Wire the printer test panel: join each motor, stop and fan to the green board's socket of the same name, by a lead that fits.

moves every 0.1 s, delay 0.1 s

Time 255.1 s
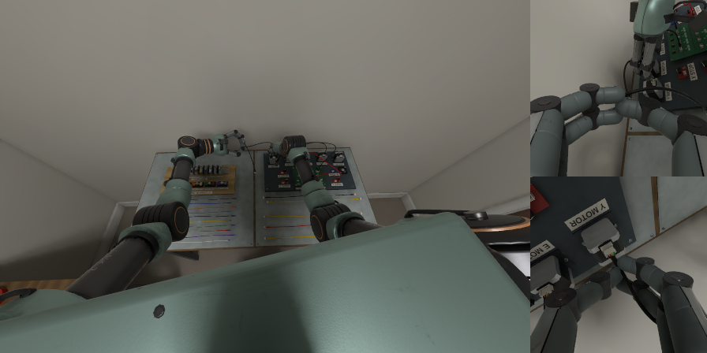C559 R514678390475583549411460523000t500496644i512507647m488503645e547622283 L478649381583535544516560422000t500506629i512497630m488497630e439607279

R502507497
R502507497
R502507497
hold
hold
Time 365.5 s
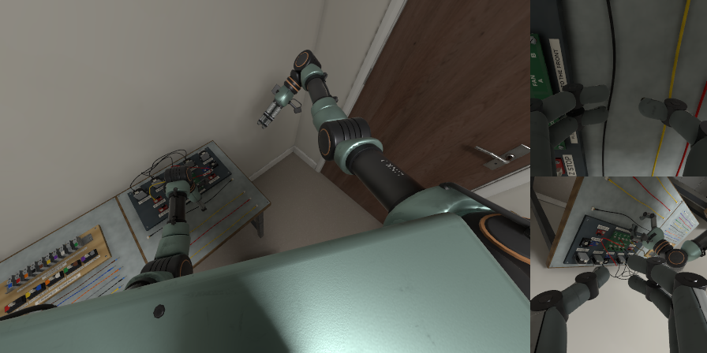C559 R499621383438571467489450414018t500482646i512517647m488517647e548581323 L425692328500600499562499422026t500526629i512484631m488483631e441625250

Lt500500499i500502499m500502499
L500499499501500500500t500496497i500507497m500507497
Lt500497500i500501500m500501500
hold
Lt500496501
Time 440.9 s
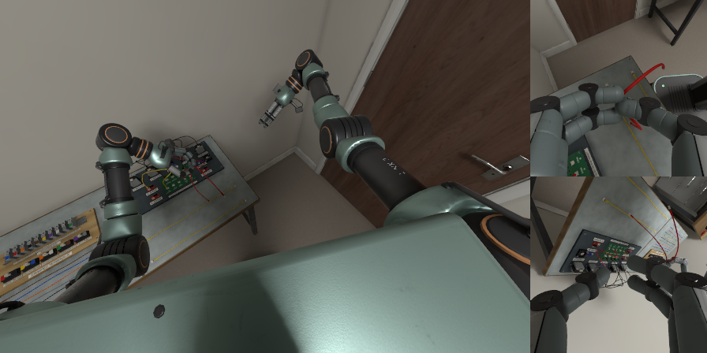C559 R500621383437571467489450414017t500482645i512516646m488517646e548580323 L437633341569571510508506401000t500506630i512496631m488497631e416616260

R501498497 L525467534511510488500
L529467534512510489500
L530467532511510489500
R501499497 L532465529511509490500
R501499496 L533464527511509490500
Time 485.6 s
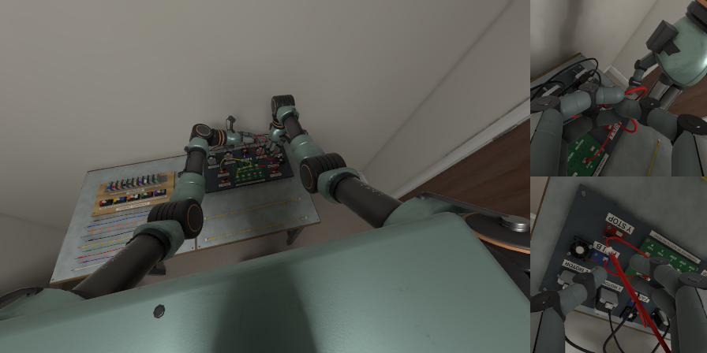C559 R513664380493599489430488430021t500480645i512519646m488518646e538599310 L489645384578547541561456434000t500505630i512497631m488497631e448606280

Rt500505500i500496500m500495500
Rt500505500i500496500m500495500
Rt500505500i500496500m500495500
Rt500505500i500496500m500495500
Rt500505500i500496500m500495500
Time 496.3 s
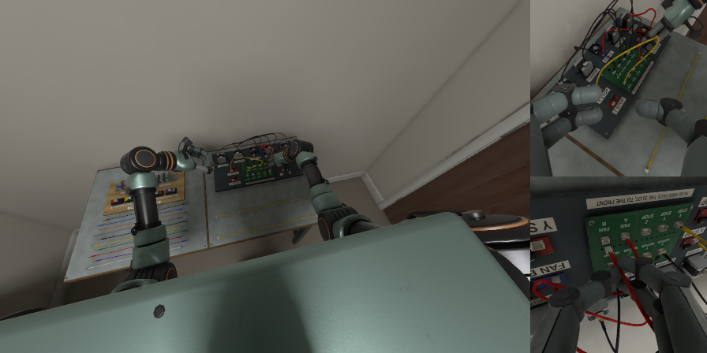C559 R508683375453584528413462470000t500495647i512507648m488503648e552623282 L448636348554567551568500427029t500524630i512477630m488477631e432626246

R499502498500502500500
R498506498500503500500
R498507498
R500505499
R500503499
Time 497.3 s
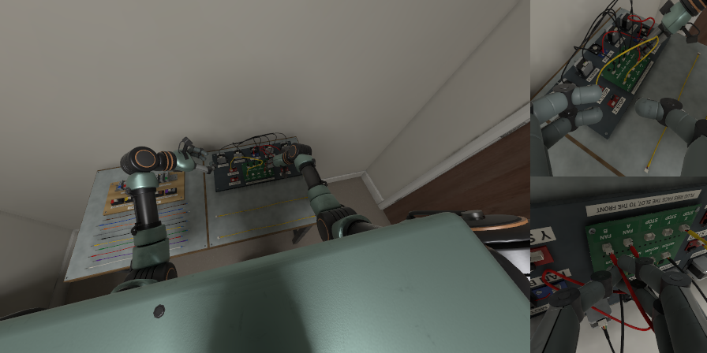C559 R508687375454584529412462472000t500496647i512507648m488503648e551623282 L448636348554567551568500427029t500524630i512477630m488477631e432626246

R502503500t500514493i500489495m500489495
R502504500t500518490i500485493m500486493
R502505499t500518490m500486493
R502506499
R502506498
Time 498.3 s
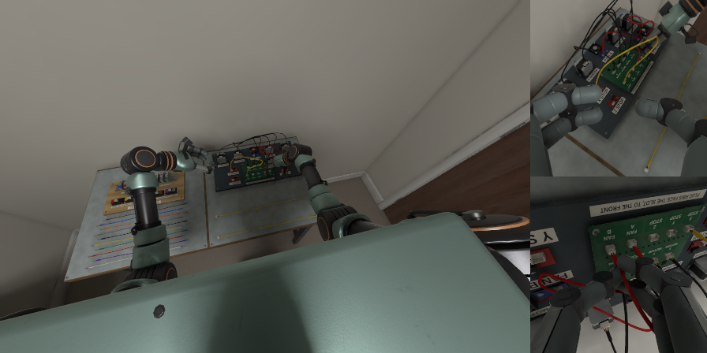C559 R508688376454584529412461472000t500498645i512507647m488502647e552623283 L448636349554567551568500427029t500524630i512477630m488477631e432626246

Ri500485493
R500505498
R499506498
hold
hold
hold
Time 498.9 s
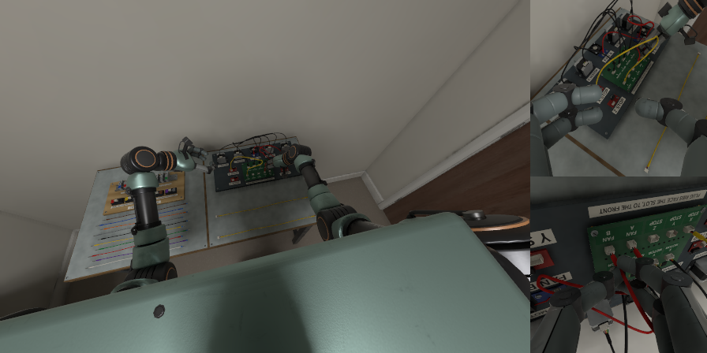C559 R508689376454584529412461472000t500498645i512507647m488502647e551623283 L448636349554567551568500427029t500524630i512477630m488477631e432626246

R500500498t500515492i500486494
R500497499t500513493i500487495m500488494
R499495499t500512494i500488496m500489495
R499494499t500511494i500489496m500490495
Rt500508496i500493497m500493496
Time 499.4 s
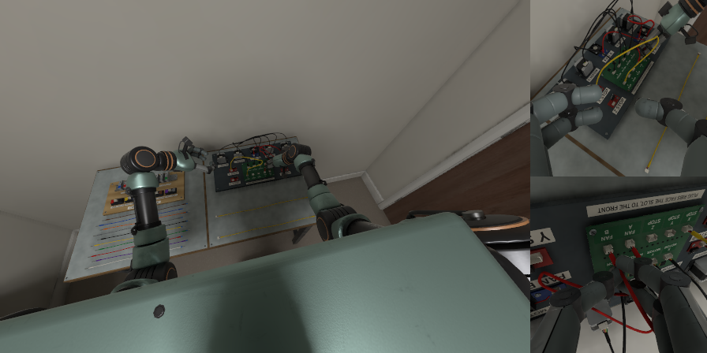C559 R507688375454584529412462472000t500498645i512505647m488502647e551623282 L448636348554567551568500427029t500524630i512477630m488477631e432626246

Rt500506497i500495497m500494497
hold
Ri500496498
Ri500495498
hold
R500499499
hold
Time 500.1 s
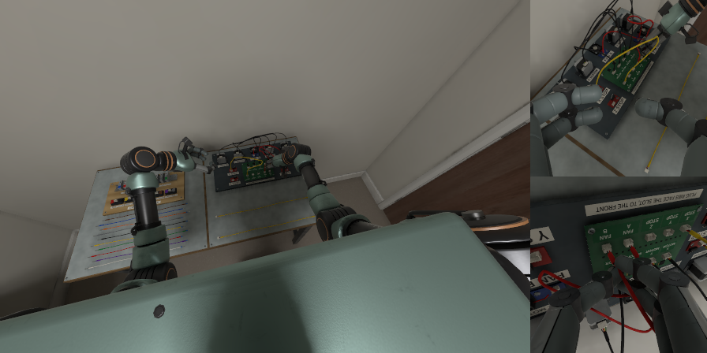C559 R507687375454584529412462472000t500497646i512504647m488502647e551623282 L448636348554567551568500427029t500524630i512477630m488477631e432626245

hold
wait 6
Rt500504498i500497498m500496498
Rt500496499i500504499m500504499
Rt500487500i500511500m500512500
Rt500486500i500512500m500514500
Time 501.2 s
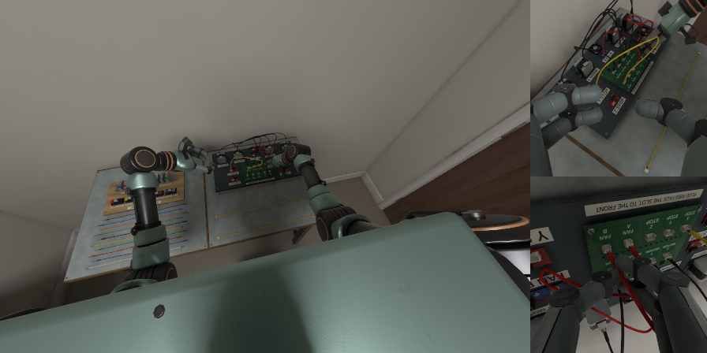C559 R507687376454584529412462472000t500496646i512505647m488503647e551623282 L448636348554567551568500427029t500524630i512477630m488477631e432626246

Rt500486500i500511500m500515500
Rt500493500i500506500m500511500
Rt500498500i500502500m500508499
hold
hold
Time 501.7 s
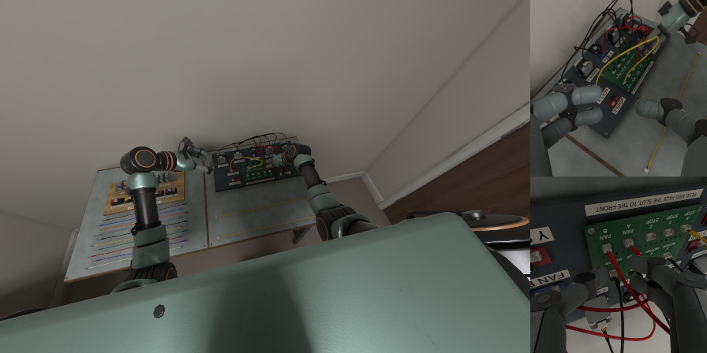C559 R507687376454584529412462472021t500481646i512517646m488519646e551623282 L448636348554567551568500427029t500524630i512477630m488477631e432626246

Rt500503499i500498499m500499500
Rt500506498i500496499m500495500
Rt500508497i500494498m500492499
R501496494500498500500
R503491486500495500500i500496499
R505486481500493500500t500493503i500505502m500503502
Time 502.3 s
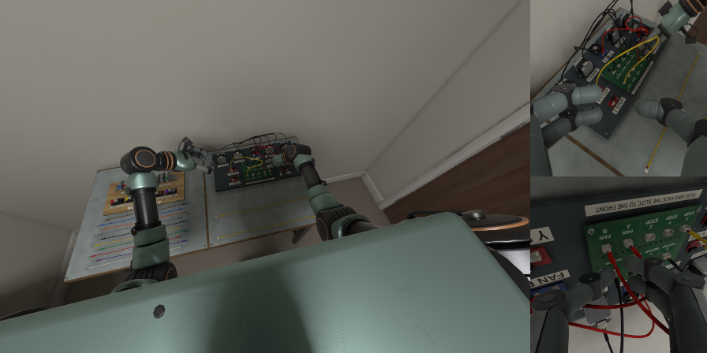C559 R507687375454584529412462471008t500488643i512513645m488515645e551623281 L448636348554567551568500427029t500524630i512477630m488477631e432626246

R506483479500491500500
R507480482500491500500t500493502
R508475486500491500500m500501500
R508471489500491500500t500499500i500501500
R508470490500492500500
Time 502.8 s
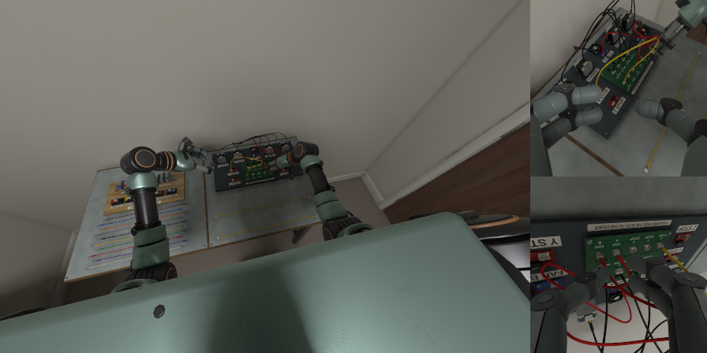C559 R510678366451584522417462459018t500482645i512517647m488517647e556626275 L448636348554567551568500427029t500524630i512477630m488477631e432626246

R507468491500494500500
R505467494
R503467496
R502467497
R502476497499499500500
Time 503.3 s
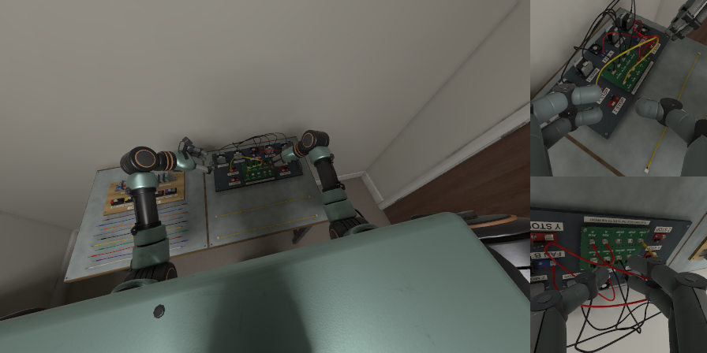C559 R513662362449584518421462452019t500481646i512517647m488517646e560626275 L448636348554567551568500427029t500524630i512477630m488477631e432626246

R502487498
hold
hold
hold
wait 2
R499500500
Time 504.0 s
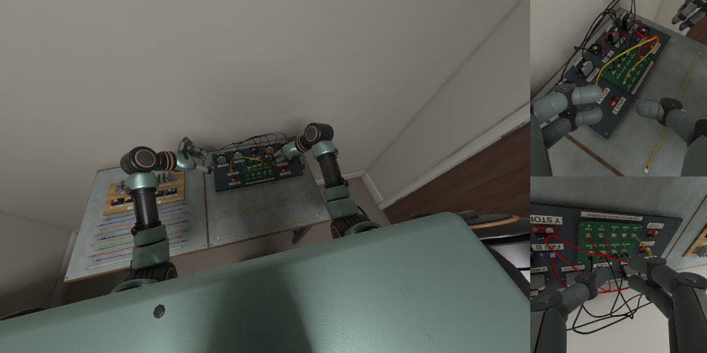C559 R514656362449584517421462452019t500481646i512517647m488517646e561625277 L448636348554567551568500427029t500524630i512477630m488477631e432626246

hold
hold
hold
R500477500 L500500499t500496500i500505500m500505500
R499459503500499500500 L498504497499500501500t500491500
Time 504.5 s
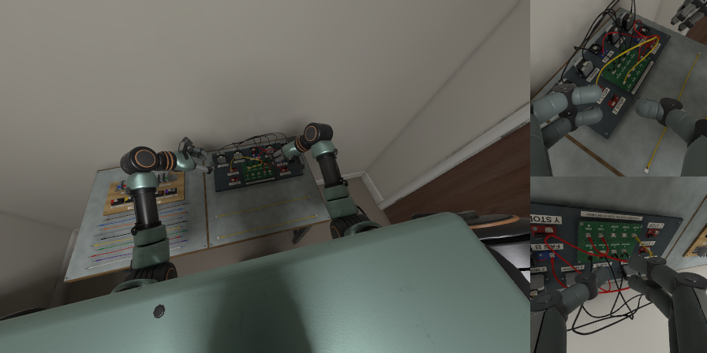C559 R514656362449584516421462452019t500481646i512517647m488517646e561625277 L448636348554567551568500427029t500524630i512477630m488478631e432626246

R496461515500493500500 L492519492494498506500i500505500m500505500
R493477526498486500500 L486535486490496510500t500497500i500505500m500505500
R491487531498482501500 L484544483487495512500t500499500i500505500m500505500
R490490530498481502500 L483544480486496513500t500499500
R490489526498481503500 L483541476486496513500t500501499i500501500m500501500
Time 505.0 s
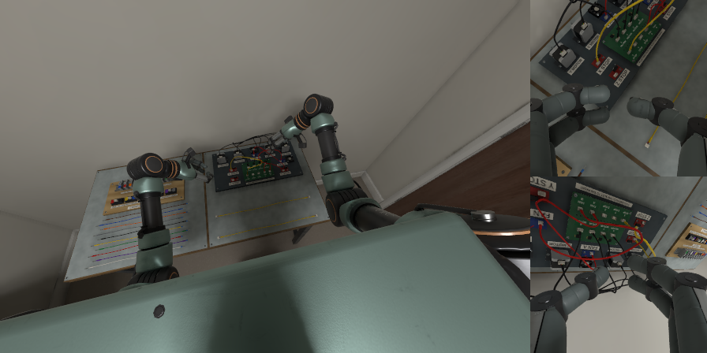C559 R511641373446584504433460438019t500481646i512517647m488517646e558617293 L442652343542580542572499430014t500516630i512485630m488485631e434627243

R490486522499481504500 L483540472486496513500t500495497i500505498m500505498
R489482518500481505500 L482538470485497514500t500499499i500501499m500502499
R489479515500481506500 L482536469485497514500t500495497i500505498m500505498
R489475511500482507500 L483532468485497513500t500501501i500499501m500499501
R489473507500482508500 L483530467485498513500m500498501
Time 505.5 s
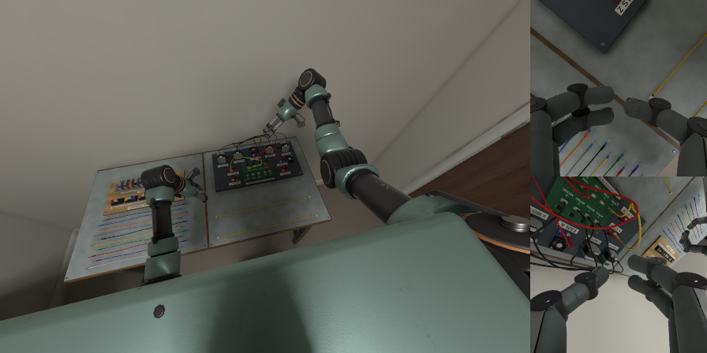C559 R505633383441579483461454420019t500481646i512517647m488517646e552599313 L433673328519596521576499435007t500513627i512489629m488489629e439628239

R489470502500483509500 L483526465485498513500t500502502
R491471499500484509500 L485522467487498512500
R494479497500490506500 L491514477491499508500
hold
L500499499499500501500
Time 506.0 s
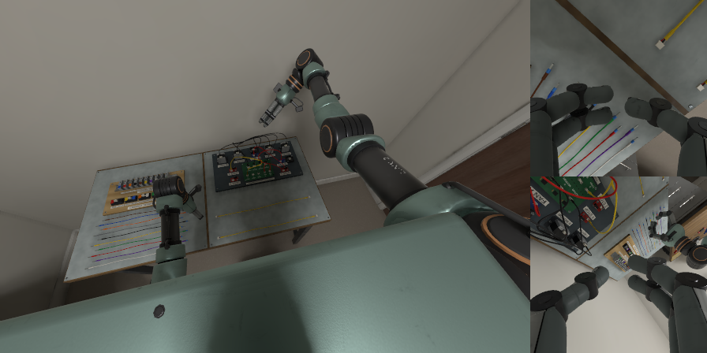C559 R500621384437571467489450414019t500481646i512517647m488517646e548579324 L425684313501600500578500437010t500514629i512487630m488487630e443629235

R500499499500500500500
hold
L500499499
hold
hold
R501499496
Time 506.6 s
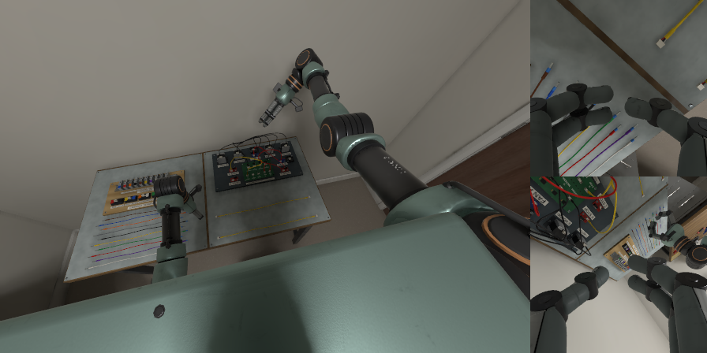C559 R500621384437571467489450414019t500481646i512517647m488517646e548579324 L425684313500600500578500437010t500514629i512487630m488487630e443629235

R501499496 L500500500
hold
hold
hold
B500500497
B498499488
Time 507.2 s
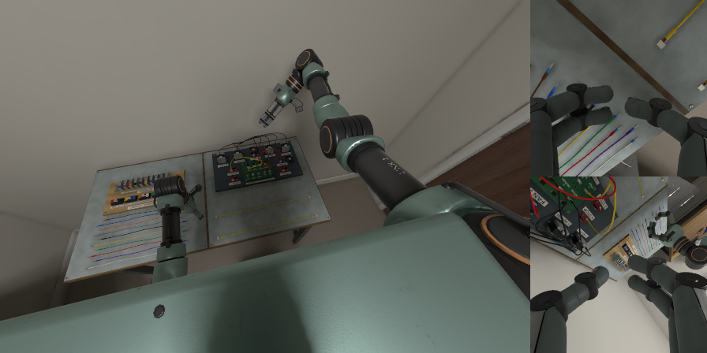C559 R500621384437571467489450414019t500481646i512517647m488517646e548580324 L425684313500600500578500437010t500514629i512487630m488487630e443629235

B496497474
R502498497 B494496461
L502498498 B492495448
B491494439
B490493431
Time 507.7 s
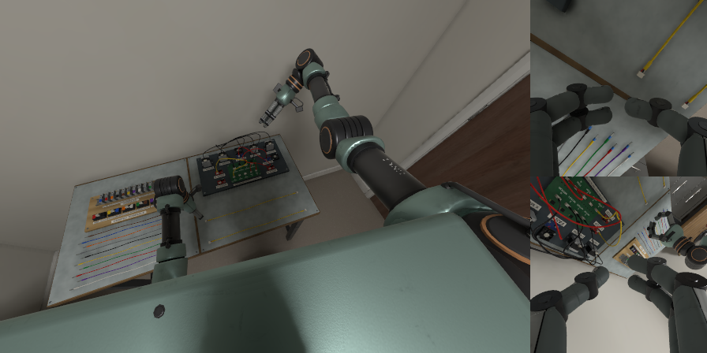C559 R500621384438571467488450414019t500481646i512517647m488517646e546580325 L425684313500600500578500437010t500514629i512487630m488487630e442629234

B489492425
B488492420
B488493420
B488493423
B489493427
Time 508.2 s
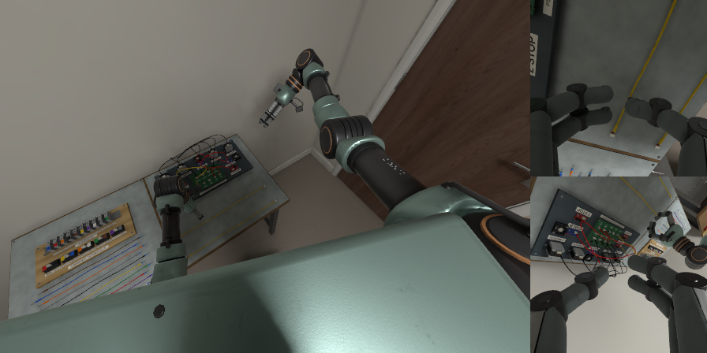C559 R500621384437571467489450414019t500481646i512517647m488517646e545580325 L425684313500600500578500437010t500514629i512487630m488487630e442629234

B490493434
B492495444
B493496454
B496497468
B498498482
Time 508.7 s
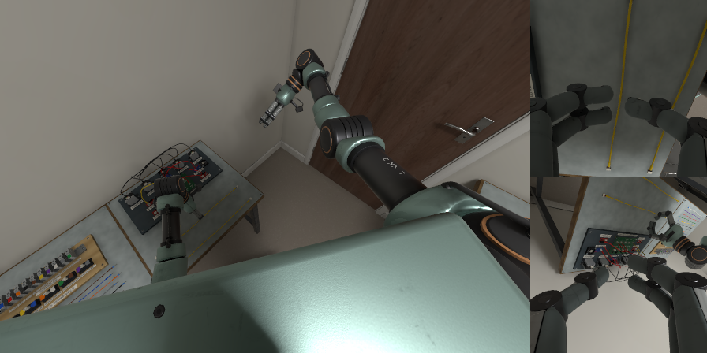C559 R500621384437571467489450414019t500481646i512517647m488517646e546580324 L425684313500600500578500437010t500514629i512487630m488487630e442629235

hold
hold
hold
hold
hold
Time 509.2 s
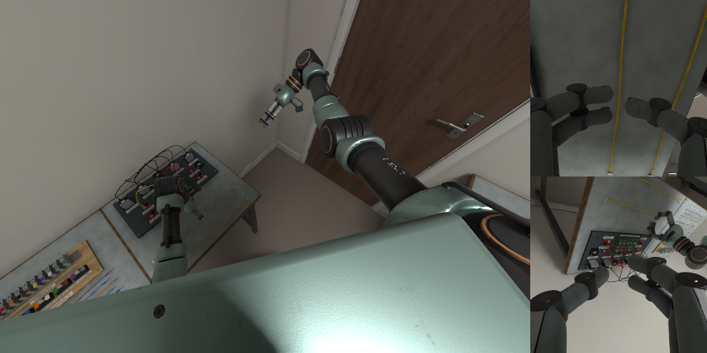C559 R500621384437571467489450414019t500481646i512517647m488517646e549580323 L425684313500600500578500437010t500514629i512487630m488487630e443629235

hold
hold
hold
hold
hold
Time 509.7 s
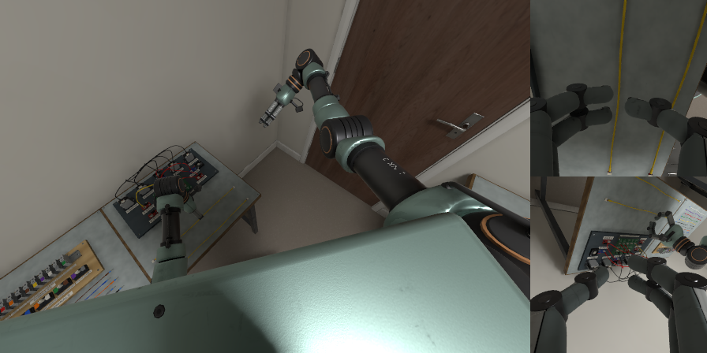C559 R500621384437571467489450414019t500481646i512517647m488517646e548580324 L425684313500600500578500437010t500514629i512487630m488487630e443629235

L506514506
L511528512
L513532513
L511528510
L507523505
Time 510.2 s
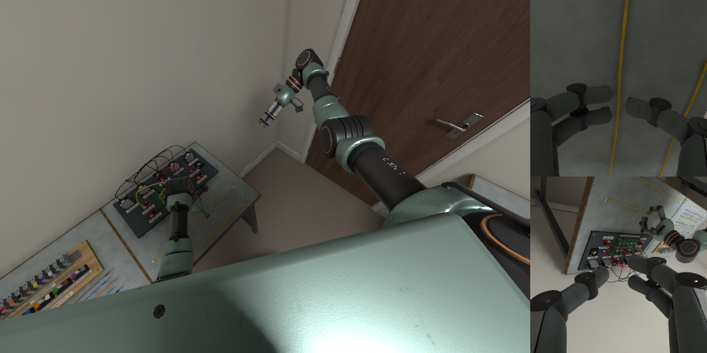C559 R500621384437571467489450414019t500481646i512517647m488517646e548580324 L429695318500600499578500437010t500514629i512487630m488487630e445628239

L503517501
L500514499
L500512498
L500507498
L500502499
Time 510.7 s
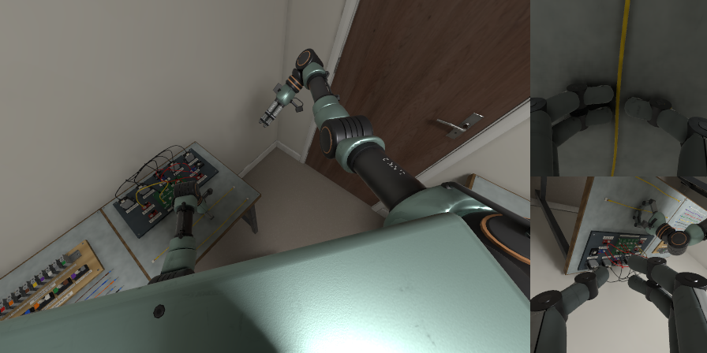C559 R500621384437571467489450414019t500481646i512517647m488517646e548580324 L430703319500600500578500437010t500514629i512487630m488487630e445628242

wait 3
L500500499
L500501499
L500503499t500495500i500504500m500504500
hold
Li500504501m500504501
L501504498t500496501i500504501m500504501
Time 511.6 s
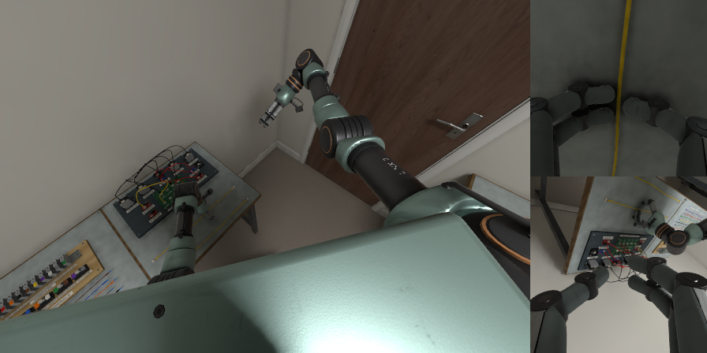C559 R500621384437571467489450414019t500481646i512517647m488517646e548580324 L430704319500600500578500437005t500512629i512489630m488489630e445628243

Li500504501m500504501
Lt500497501i500504501m500504501
L502504497t500497500i500505500m500505500
Lt500496500i500505500m500505500
Lt500496500i500505500m500505500
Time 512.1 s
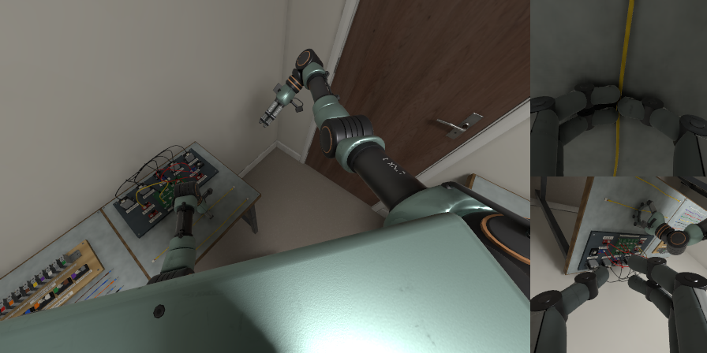C559 R500621384437571467489450414019t500481646i512517647m488517646e548580324 L430704320500600501578501437000t500508629i512493631m488493631e445627243

Li500505500m500505500
Lt500501500i500505500m500505500
L502504496t500497498i500503498m500503498
L502504496t500491494i500508495m500508495
Lt500485489i500511492m500511492
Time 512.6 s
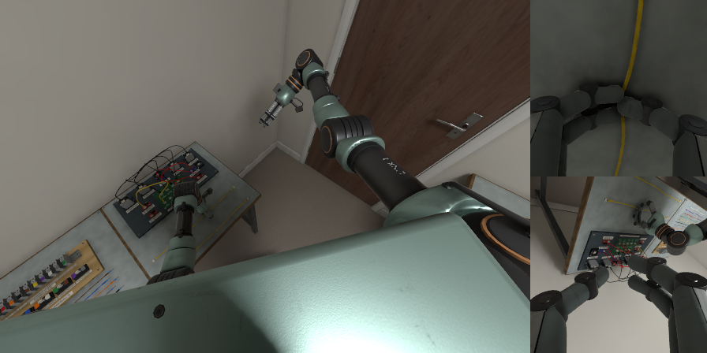C559 R500621384437571467489450414019t500481646i512517647m488517646e548580324 L430703320499600501578501437000t500508630i512496631m488496631e445627243

Lt500485489i500513492m500512492
hold
L501504497
hold
hold
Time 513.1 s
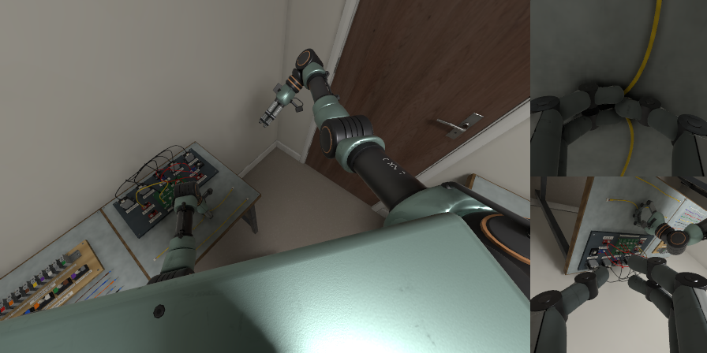C559 R500621384437571467489450414019t500481646i512517647m488517646e548580324 L430704320500600501578501437000t500506629i512496630m488497630e445627243

hold
Rt500501500i500499500 L501500497
L501497497
L501493498500500499500t500486489
L500489500
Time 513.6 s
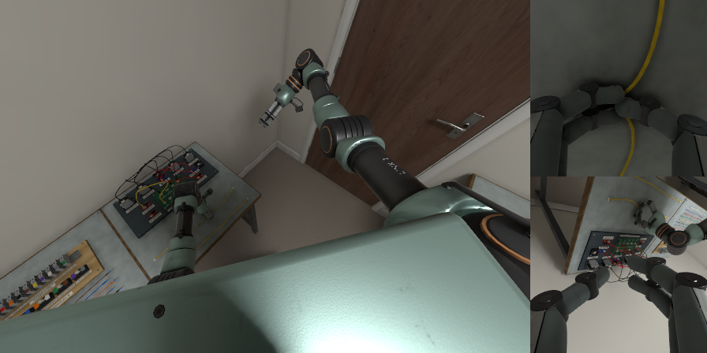C559 R500621384437571467489450414018t500482645i512517647m488517646e548580323 L430703319500600500578500437000t500506629i512497631m488497630e445628242

L498485503501500496500
L496481507502500493500
L494471513503501489500
L493461516505502486500
L494453516506504484500
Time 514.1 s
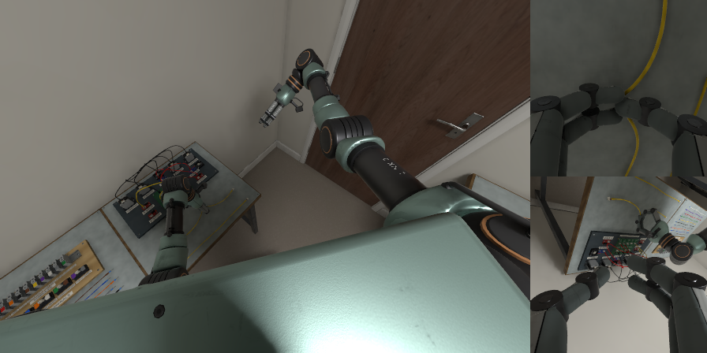C559 R500621384437571467489450414017t500482645i512516647m488517646e548580324 L429693323512599503577493437000t500506629i512497631m488497630e440627243

L495448514506506484500
L497446511506508484500
L498445508506510485500
L500447505506511486500
L502449504507512487500
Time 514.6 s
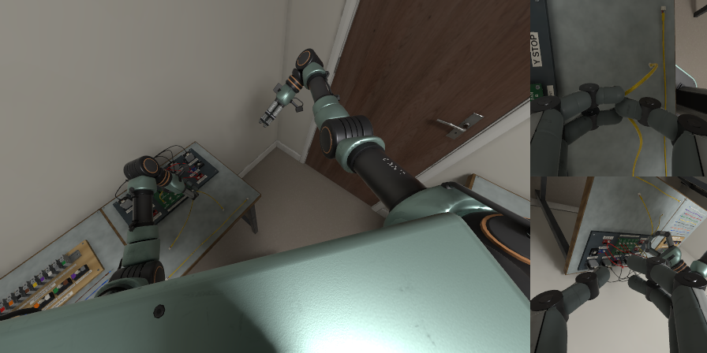C559 R500621384437571467489450414017t500482645i512516647m488517646e548580324 L428666330539592510564481426000t500506629i512497630m488497630e425625246

L505451507508514487500
L507457510508515488500t500485489
L509461515509514489500
L511465518509513489500m500512492
R500499497 L514467521510513489500
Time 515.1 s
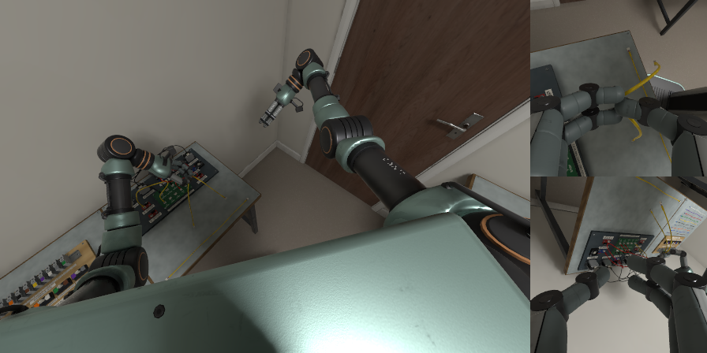C559 R500621384437571467489450414017t500482645i512516647m488517646e549580324 L431643335560579511540482410000t500505629i512497631m488497630e416619253

L515470523511513490500
L517470526512512490500i500513491
L519470528512512490500
R501499497 L522471529513511490500
L524471529513511490500
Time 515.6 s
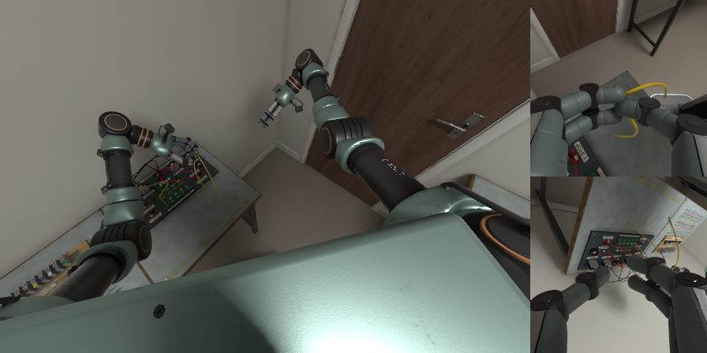C559 R500621384438571467489450414017t500482645i512516647m488517646e548581323 L440627349575565510516496401000t500505629i512497631m488497631e417612267

L526471528513511491500
R500499497 L528470527513511491500
L530468526514511491500
L531468523513510491500
L532466521513510492500
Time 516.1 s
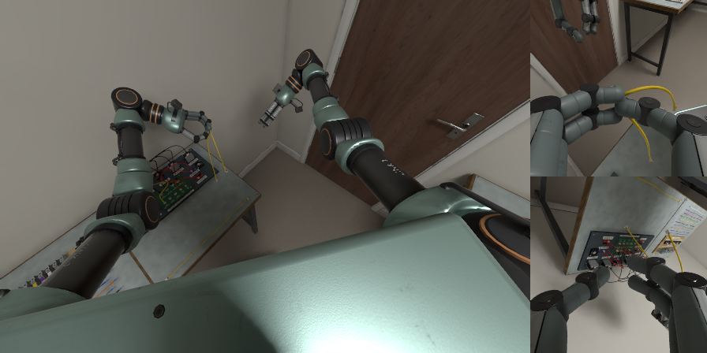C559 R500621383437571467489450414017t500482645i512516647m488517646e548581323 L454612364587549507497519402000t500505629i512497631m488497631e423600282

R500498496 L534464519514511492500
L536463516515511492500
L537462514514511492500
L537463510514510493500
R500499497 L538463507514510493500
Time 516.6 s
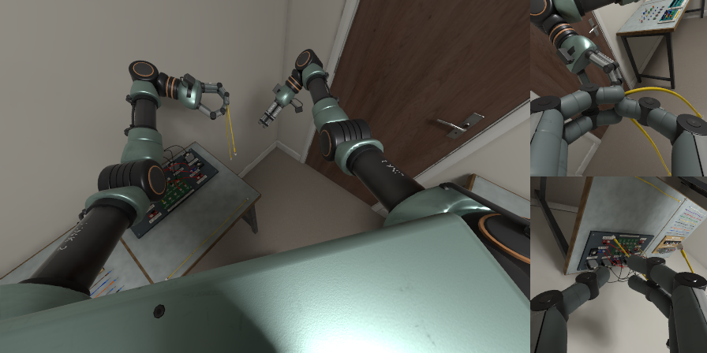C559 R500621383437571467489450414017t500482645i512516647m488517646e548582322 L473593373594535499483543411000t500505630i512497631m488497631e430585294

L540463504514510493500
L538464501513510494500
L524477499508506496500
hold
hold
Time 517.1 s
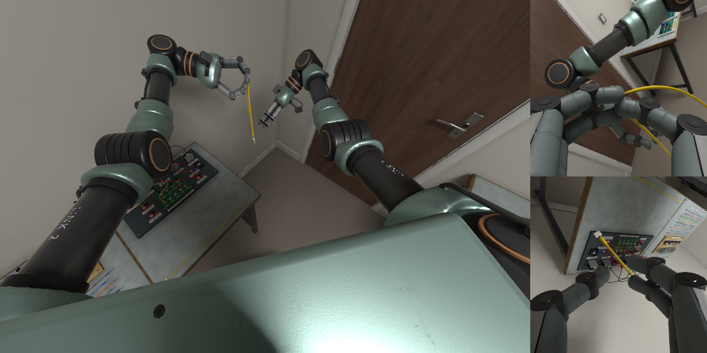C559 R500621383437571467489450414017t500482645i512516647m488517646e548582322 L489578376596527491475561425000t500505630i512497631m488497631e438570301

L498499496
hold
hold
hold
hold
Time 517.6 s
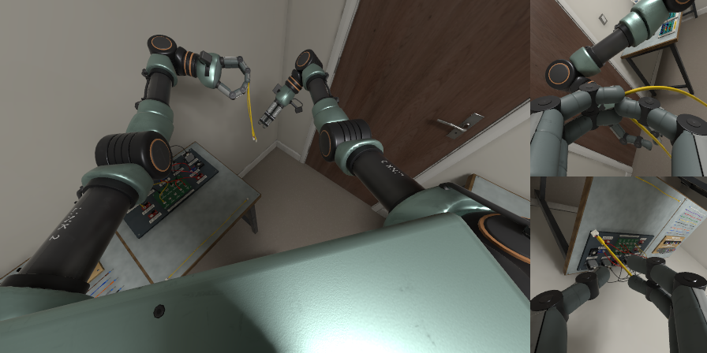C559 R500621383437571467489450414017t500482645i512516647m488517646e548582322 L489578375596527491476561425000t500505630i512497631m488497631e438570301

L500499496
L499499495
hold
hold
hold
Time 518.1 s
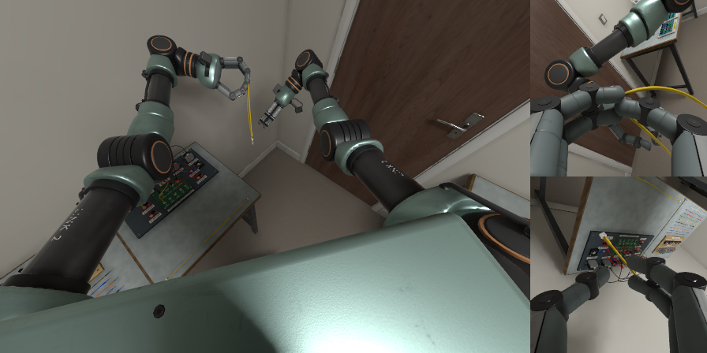C559 R500621383437571467489450414017t500482645i512516647m488517646e548582322 L489578375596527491476561425000t500505630i512497631m488497631e438571300

hold
hold
hold
hold
hold
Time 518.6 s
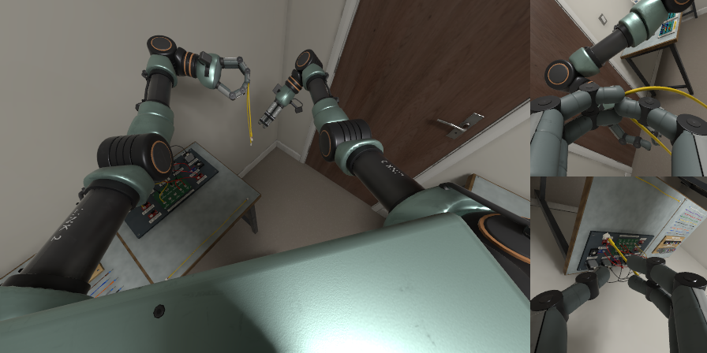C559 R500621383437571467489450414017t500482645i512516647m488517646e548582322 L489578375596527491476561425000t500505630i512497631m488497631e438571300

hold
hold
hold
hold
hold
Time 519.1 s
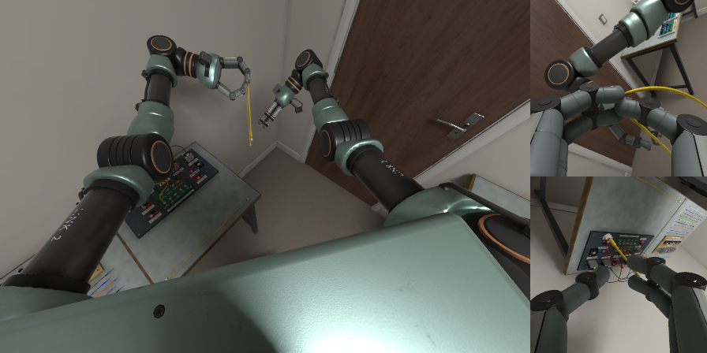C559 R500621383437571467489450414017t500482645i512516647m488517646e548582322 L489578375596527491476561425000t500505630i512497631m488497631e438571300

hold
R492511490502501495500t500499500i500501500m500501500
R485524483504502490500
R480532477505504487500
R481527478506505488500t500499500i500501500
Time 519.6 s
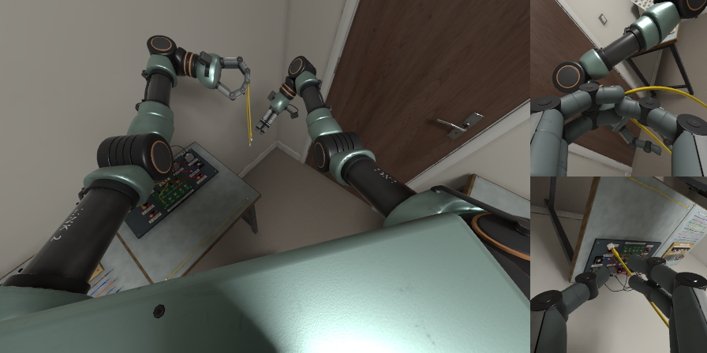C559 R496628379443577471483455413019t500482646i512517647m488518646e545589318 L489578375596527491476561425000t500505630i512497631m488497631e438571300

R481522482505505491500
R483514489504505494500
R485508497
R486504502501501499500 L501499498
R488501505
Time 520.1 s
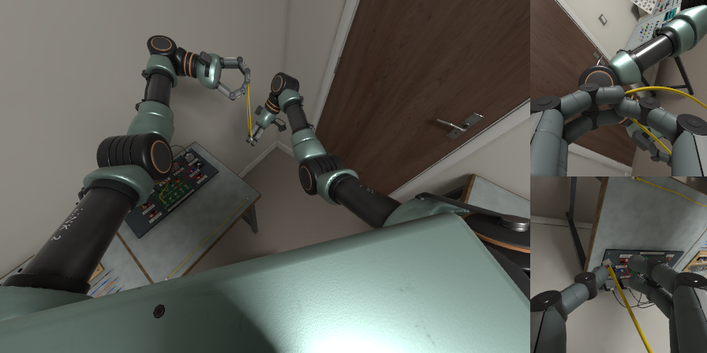C559 R488637374452585480471463412020t500481646i512518647m488518646e538600309 L489578375596527491476561425000t500505630i512497631m488497631e438571301

R488500505
R492499502
hold
hold
hold
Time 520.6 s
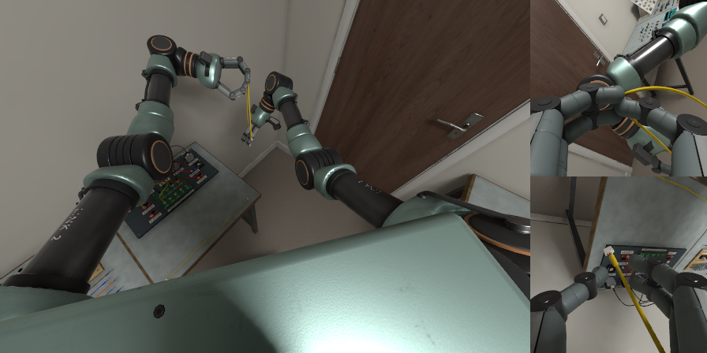C559 R483637376452585480471463412020t500481646i512518647m488518646e535596311 L489578375596527491476561425000t500505630i512497631m488497631e439571300

hold
hold
R501500499
R501499500
hold
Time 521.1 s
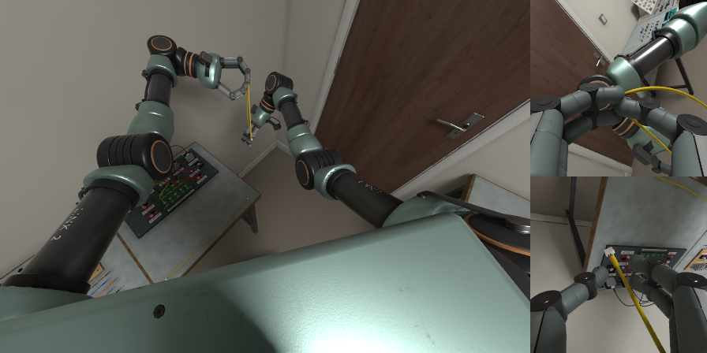C559 R484638376452585480471463412020t500481646i512518647m488518646e535596311 L489578375596527491476561425000t500505630i512497631m488497631e439571300

hold
R500499498
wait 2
R500498497
Rt500505500i500495500m500495500
hold
Rt500505500i500495500
